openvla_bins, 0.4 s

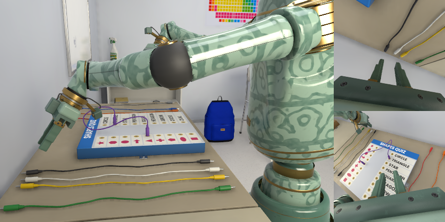R -83 -166 1119, -46 82 -33, -75 -17 64, 22. L -316 84 724, -53 85 -6, 45 22 -86, 30. Base. Camera 359, 1 -97 -26

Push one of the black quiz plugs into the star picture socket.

128 128 128 128 128 128 50 108 155 135 119 148 155 68 128 128 128
